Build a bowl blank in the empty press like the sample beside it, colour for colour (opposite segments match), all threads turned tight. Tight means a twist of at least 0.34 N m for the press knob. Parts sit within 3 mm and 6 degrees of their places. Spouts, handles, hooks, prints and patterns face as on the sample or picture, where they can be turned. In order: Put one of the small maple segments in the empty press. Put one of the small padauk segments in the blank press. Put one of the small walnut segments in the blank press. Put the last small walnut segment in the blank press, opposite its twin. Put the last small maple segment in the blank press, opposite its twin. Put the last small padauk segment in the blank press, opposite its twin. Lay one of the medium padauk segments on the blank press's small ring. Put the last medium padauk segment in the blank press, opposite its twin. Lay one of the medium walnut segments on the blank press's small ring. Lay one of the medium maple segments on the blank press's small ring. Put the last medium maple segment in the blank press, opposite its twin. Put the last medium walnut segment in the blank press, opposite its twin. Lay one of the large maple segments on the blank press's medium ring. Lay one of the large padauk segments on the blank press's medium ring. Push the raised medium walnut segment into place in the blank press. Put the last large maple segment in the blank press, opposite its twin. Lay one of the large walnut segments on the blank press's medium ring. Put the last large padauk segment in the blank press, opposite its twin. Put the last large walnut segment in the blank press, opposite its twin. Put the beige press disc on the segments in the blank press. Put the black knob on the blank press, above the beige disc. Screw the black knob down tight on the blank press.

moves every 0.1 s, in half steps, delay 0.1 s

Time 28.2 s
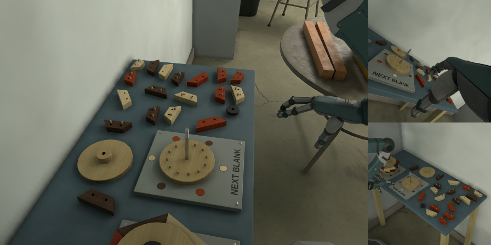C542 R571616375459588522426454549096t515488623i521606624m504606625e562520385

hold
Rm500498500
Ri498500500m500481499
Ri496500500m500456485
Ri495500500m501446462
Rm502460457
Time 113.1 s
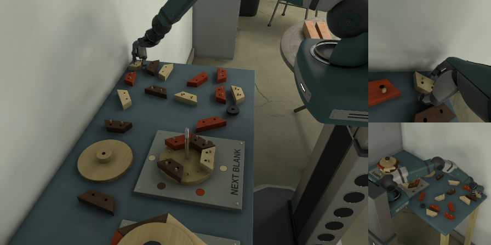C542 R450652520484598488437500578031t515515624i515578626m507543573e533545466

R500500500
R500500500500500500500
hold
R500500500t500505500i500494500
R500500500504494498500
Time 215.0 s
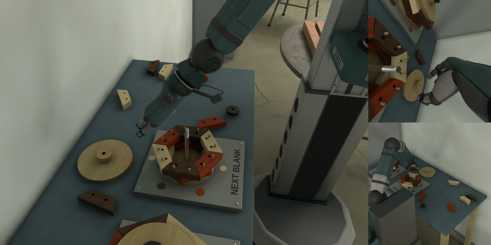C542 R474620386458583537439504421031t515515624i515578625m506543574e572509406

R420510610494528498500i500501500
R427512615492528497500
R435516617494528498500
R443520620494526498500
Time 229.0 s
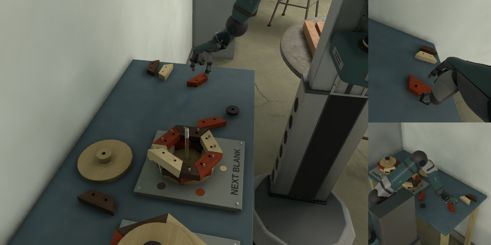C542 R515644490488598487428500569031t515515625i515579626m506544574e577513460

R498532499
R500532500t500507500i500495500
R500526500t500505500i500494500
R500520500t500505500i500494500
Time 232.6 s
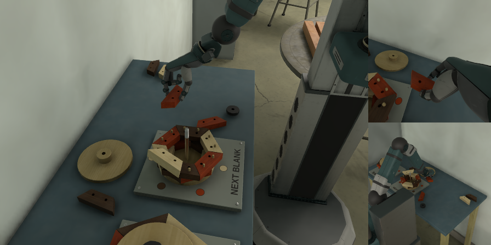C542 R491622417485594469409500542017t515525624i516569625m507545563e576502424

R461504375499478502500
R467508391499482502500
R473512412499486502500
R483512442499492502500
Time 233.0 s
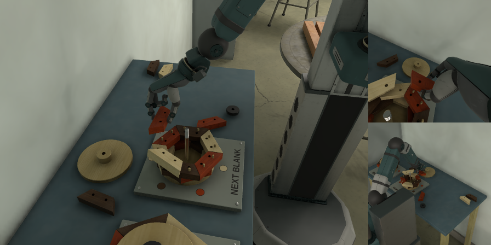C542 R483623393490594467404500527017t515525624i516569625m507545563e572507414

R491512466497496501500
R495508485
R499504494
hold
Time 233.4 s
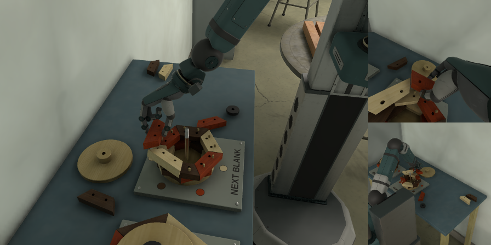C542 R481625384491594466403499523017t515525624i516569625m507545563e570511410

hold
R508486488502496501500
R518474471502492501500
R536476443504484500500
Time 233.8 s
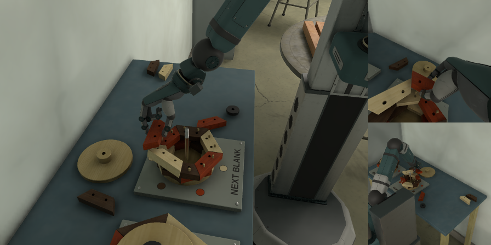C542 R481623383491594466402499521017t516526624i515569625m507545563e570510410

R550488418504478500500
R542500427503482499500
R526510452500488500500
R514514478500494500500
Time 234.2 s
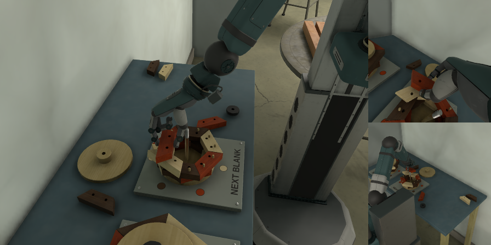C542 R489622369495594468400498510017t516526624i515569625m507545563e575506405

R505514492
R499514494
R494514494
R494514494
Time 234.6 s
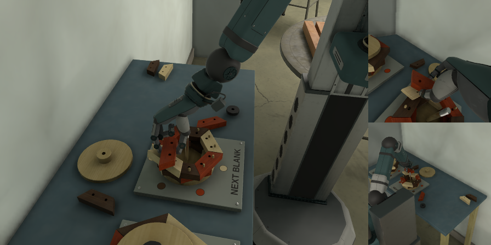C542 R490625367496594468400498508017t516526624i515569625m507545563e574508403

R498512496
R499516497
R501520498
R502520501
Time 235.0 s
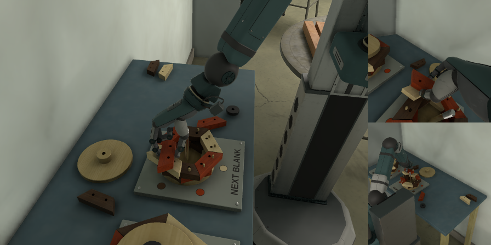C542 R489627366495594467400497508017t517526624i516569625m507545563e572510402

hold
hold
R503520502
R504524505
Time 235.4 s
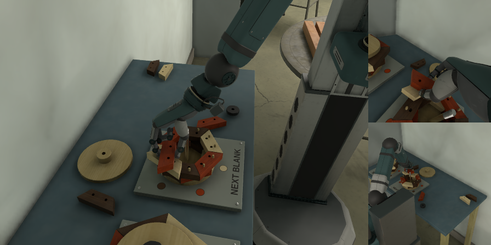C542 R489627366495594467400497508017t517525624i516569625m507545563e572510402

R503526502
R500526500
hold
hold
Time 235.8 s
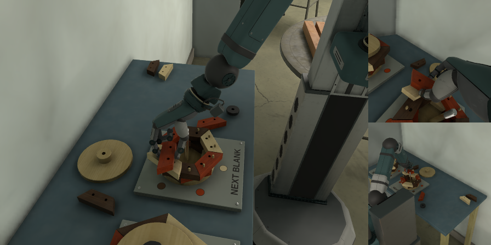C542 R489628366494594467400497508016t518526624i516569625m507545563e572511402

hold
R503508502
R503496502
R502488501
R500480504
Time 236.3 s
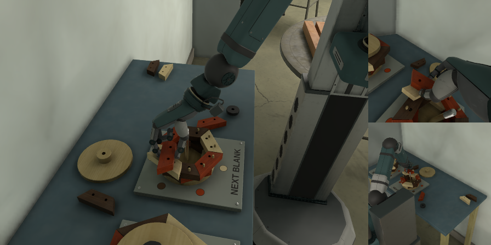C542 R489627366495594467400498508017t517526624i516569625m507545563e572510402

R492476516500502500500
R482482536502506501500
R468490565503510499500
R459500583503512499500
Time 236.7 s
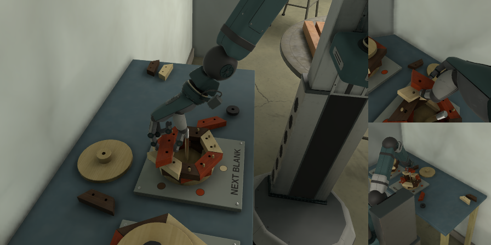C542 R488623370495595468400498510017t517526624i516569625m507545563e573508404

R467512571503512499500
R478516545
R491512522
hold
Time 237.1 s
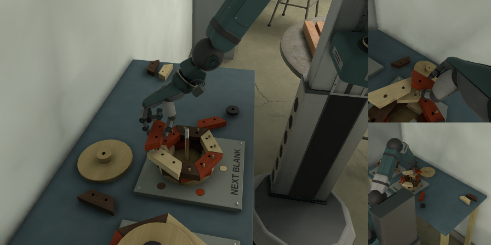C542 R481625383493595470401498517017t516526624i516569625m507545563e570510410

R501500503500500500500
hold
R500500500t503525492
R500508500499502502500
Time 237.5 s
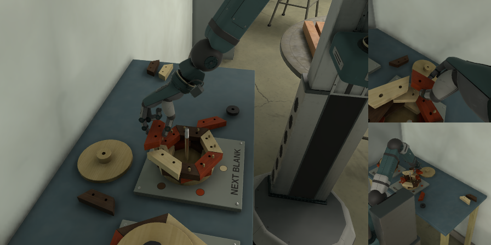C542 R481626384493595470401498517017t516526624i516569625m507545563e570511410

R503516499496504502500
R507518497
R509516496
R508514498
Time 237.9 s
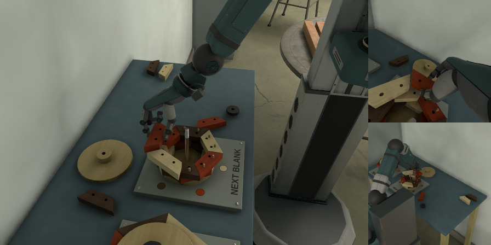C542 R482628384492595469402497519017t517526624i516569625m507545563e569512410

R504512500
R500512500
R500514500
R501518498500500504500
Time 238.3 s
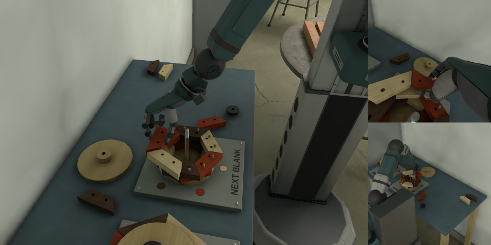C542 R482631384492595469402497519017t517526624i516569625m507545563e568513410

R503520499499500509500
R503520499
hold
hold
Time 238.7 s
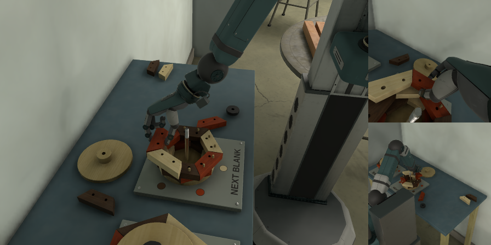C542 R482632384488594468402493518016t518526624i516569625m507545563e567515409

hold
R501508498t501519495i502481495
R501502498t500506499i500494499
R500500500t500499500i500501500
R502498501t501497500i501503500
R502488501500500500500t501495500i501504500
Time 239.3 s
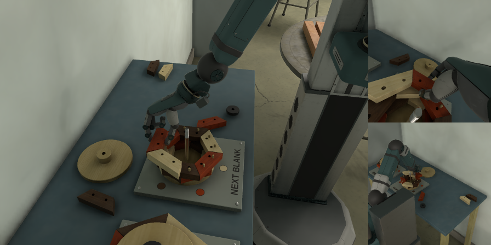C542 R482632384488594468402494518018t517525624i515571625m507545563e567514409

R500474500t498504500i500497500m500499512
R500446500t498515497i501485497m500499509
R503426502504496498500t500525493i503477494m500500503
R521432508523480491500t499502501i499498501m499500503
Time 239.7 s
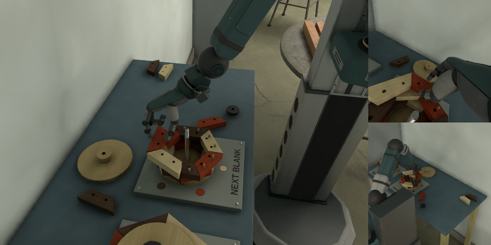C542 R483627384488594468402494518013t516528624i516568625m507544571e570511410

R540454519541460481500t499495503i498505503
R552480523548448476500t499493503i498505503m500500504
R555500525548442473500t500501501i500497501
R555518525544440471500t500505500
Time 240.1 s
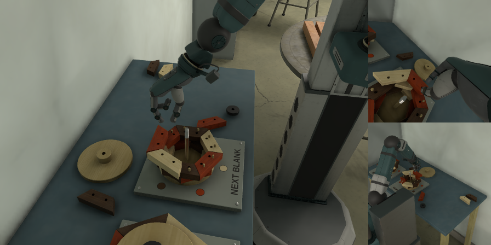C542 R490617388504599490400503494006t515533624i515563625m506543574e578502412

R553528524537440471500i501494500
R545540519529448476500t500509497i501490497m500500499
R535548515521460482500t499500500i500498499m499500500
R520542510512476489500t500507498i501492497m500500498
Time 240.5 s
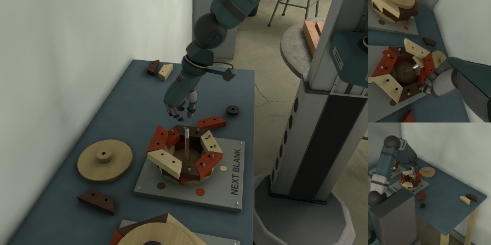C542 R502622394520596522413527458000t515539624i516556625m506544574e577502411

R507528504t501513495i502487495m500500497
R502514501501498498500t502517493i503484493
Rt500495502i499506502m500500502
Rt501498501i500503501m500500501
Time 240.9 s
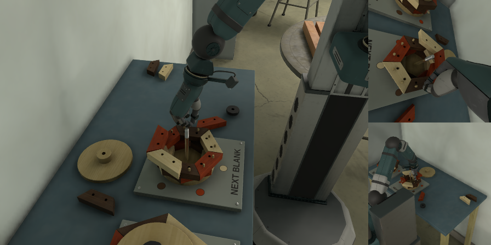C542 R504628396522593529420534451000t515542623i517551624m506544571e574506411

Rt500495501i499505502m500500502
R500502500
R500512500
R500522500
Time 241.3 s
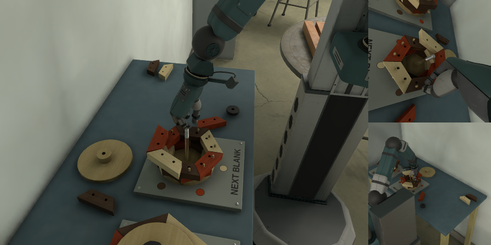C542 R504629396522593529420534451000t515537624i516557626m506544574e574506411

R499524502t500501500
R501522503500502500500t500501500
R502522504
R505528503
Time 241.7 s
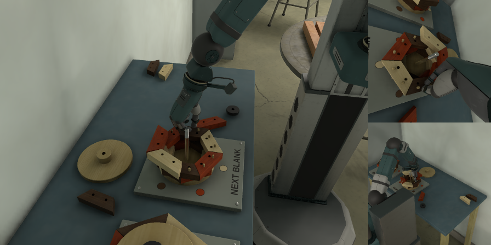C542 R504633396522593529419534451000t515537624i516554625m506544574e572508410

R503524502
Ri499507502
Ri498509503
Ri498511503
R510514504i498512504
R508504503i498514504
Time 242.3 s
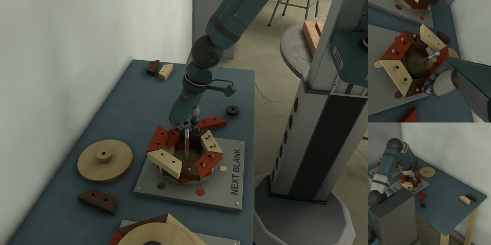C542 R503634396521594528419533451000t515537624i517550623m506544574e571509410

R508492503i497514504
R506486502i498514503
R502478501
R499472502i499504501
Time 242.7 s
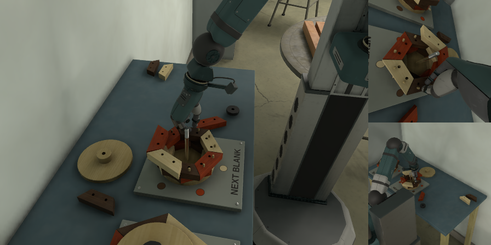C542 R505632396522593529420534451000t515537624i515561627m506544574e572508411

R497468508500502500500i501495499
R490472539498514503500i501492498
R482478576496528507500i501493498
R475484610493538507500
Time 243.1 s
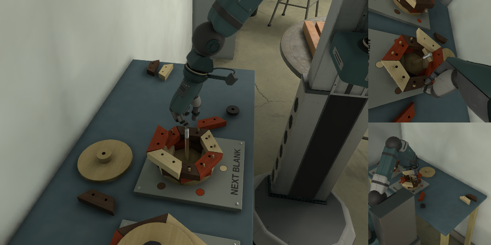C542 R504626399522594527418533454000t515537624i516560626m506544574e575504413

R472492627494542510500
R472498634494544510500
R471500635492546512500
R470502637492544512500
